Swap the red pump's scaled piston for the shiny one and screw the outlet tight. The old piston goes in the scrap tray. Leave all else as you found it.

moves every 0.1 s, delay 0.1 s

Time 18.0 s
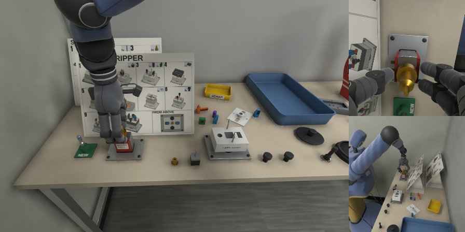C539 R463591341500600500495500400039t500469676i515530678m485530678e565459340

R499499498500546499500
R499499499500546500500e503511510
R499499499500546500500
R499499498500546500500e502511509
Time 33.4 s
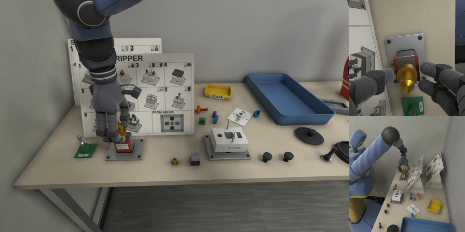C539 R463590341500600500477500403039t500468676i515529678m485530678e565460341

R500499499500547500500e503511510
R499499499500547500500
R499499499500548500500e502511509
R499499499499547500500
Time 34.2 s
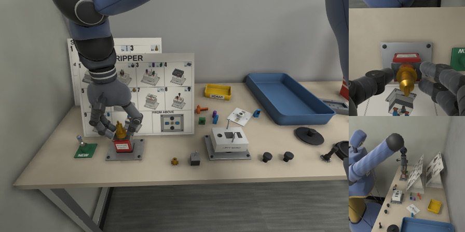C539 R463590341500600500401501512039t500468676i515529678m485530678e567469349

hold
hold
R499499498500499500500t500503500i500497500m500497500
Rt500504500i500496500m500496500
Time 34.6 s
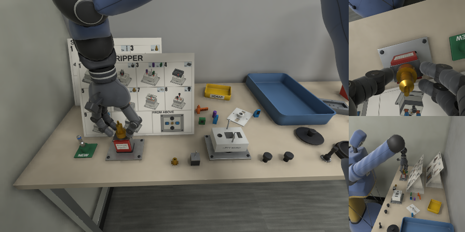C539 R463590341500600500404500527039t500468676i515529678m485530678e567470350

R499499499500499500500t500504500e500498499
Rt500504500i500496500m500496500
R499499499500499500500t500504500i500496500m500496500
R499500499500498500500t500499500m500496500
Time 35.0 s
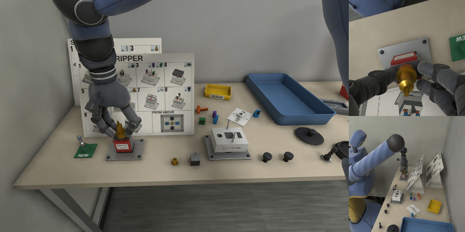C539 R463591340500600499403500526030t500473676i515525678m485525678e567470350

Ri500496500m500496500
R499499499i500496500m500496500
R499499499500499500500m500496500
Ri500496500m500496500
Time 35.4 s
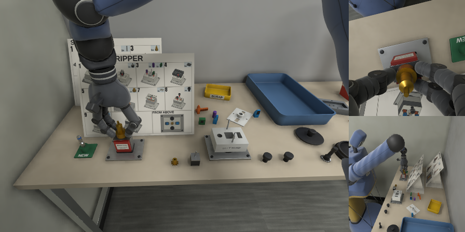C539 R463591341500600499403500524027t500472676i515521678m485521678e567470350

R500499499500499500500i500496500m500501500
R500499499500498500500m500501500
R499499499501494500500t500504499i500498499m500496499
R499499499501488499500t500512497i500492497m500490497
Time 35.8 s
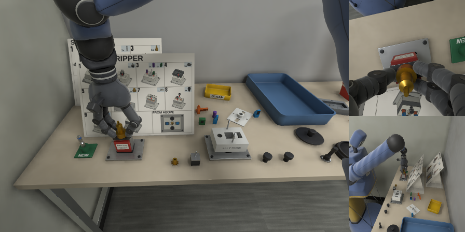C539 R463591341500600499402500522026t500472676i515519678m485521678e567470350

R500499499500474499500t500511497i500493497m500491497
R499499499500460500500t500511496i500492497m500491497e500492493
R499499499500454500500t500513495i500490496m500490496
R499498499500454500500t500515495i500488496m500488496e499490492
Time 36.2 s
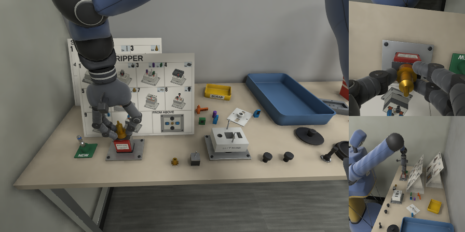C539 R463591341500600500401500483021t500474676i515518677m485518677e566467347

R499498499501454500500t500518493i500486495m500486495
R499498499501453500500t500520492i500484494m500484494
R499498499500453500500t500521491i500484493e499491492
R499498499500453500500
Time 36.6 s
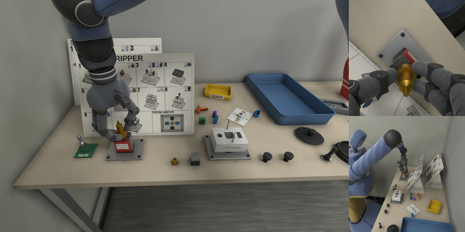C539 R463591341501600500437501422020t500474676i515517677m485517677e565463344

R499498499501453500500e498490491
R499498499501453500500
R499498499501453500500e498490491
R499498499500453500500
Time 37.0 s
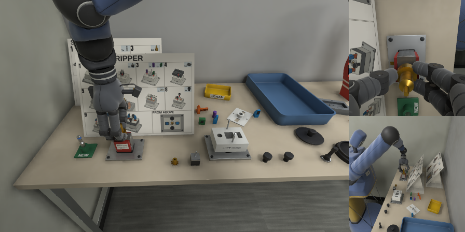C539 R463591341500600500504500400020t500475675i515517677m485517677e564458340

R499498499500453500500e498490490
R499498499501453500500
R499498499501453500500e498491490
R499498499500453500500
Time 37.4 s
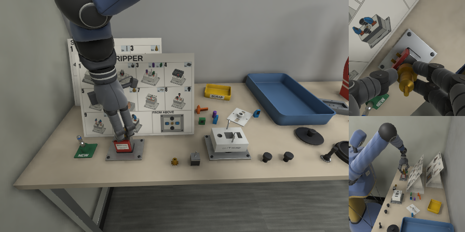C539 R463591340500600500569500428020t500475675i515518677m485517677e562454335

R499498499500454500500e498491490
R499498499501453501500
R499498499501453501500e497491490
R499498499500453500500
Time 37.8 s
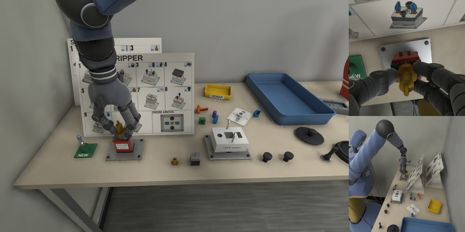C539 R463590341500600500600500501020t500475675i515518677m485517677e560448329

R498498499500453500500e495491489
R498498499500453500500
R499498499501453501500
R498498499500453501500e496492489
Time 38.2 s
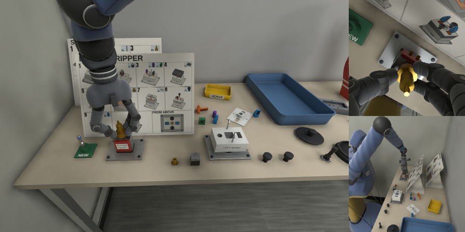C539 R463590341500600500574500567020t500475675i515518677m485517677e558444324

R499498499500453500500
R499498499501453500500
R499499499500453500500e493492489
R499499499500459500500
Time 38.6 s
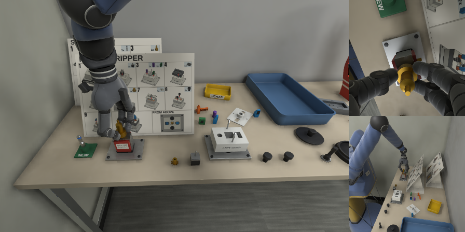C539 R463590341500600500520500598020t500475675i515518677m485517677e555441319

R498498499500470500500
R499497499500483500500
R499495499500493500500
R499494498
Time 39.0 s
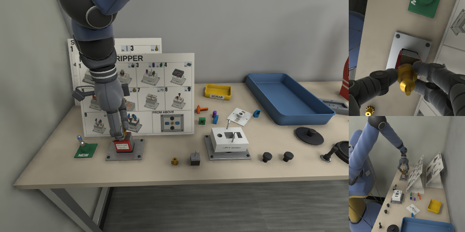C539 R463590341500600499473501596019t500475675i515518677m485517677e553439316

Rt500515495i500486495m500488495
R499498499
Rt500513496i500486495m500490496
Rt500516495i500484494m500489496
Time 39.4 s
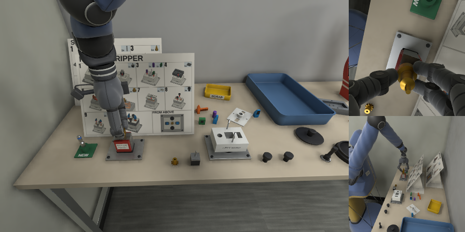C539 R463589341500600499471501596019t500475675i515518678m485516677e553438315

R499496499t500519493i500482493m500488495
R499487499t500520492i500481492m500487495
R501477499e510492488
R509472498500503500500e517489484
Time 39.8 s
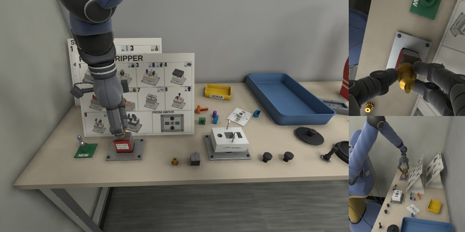C539 R463587341500600499471501596019t500475676i515518678m485515676e555437314

R519474498500505500500t500514495i500485494m500492497
R533487499500508500500e537498497
R544501500500511500500t500517494i500484494m500490497e549510513
R548508500500513500500t500519493i500482493m500489496e552516519
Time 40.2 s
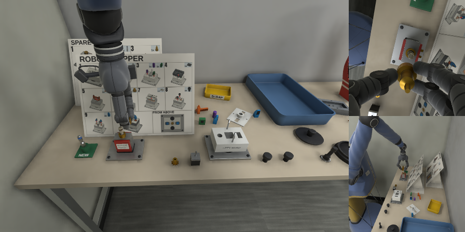C539 R475578341499600500481500598019t500475676i515518678m485515676e573435311

R547512499500513499500t500520492i500481492m500487495e551521522
R539522497499515499500e537523523
R529533498500516499500
R515540498500515499500
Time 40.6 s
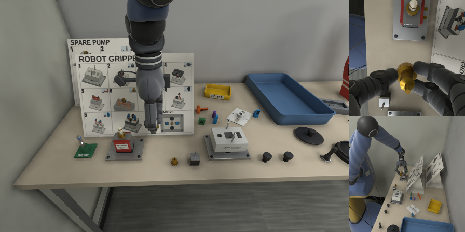C539 R492584341499600499500501600019t500475675i515518678m485515677e588442317

R505543498500514499500
R500539499500512499500e486518527
R500531498500510499500e487515521
R500521498501507500500e493512516
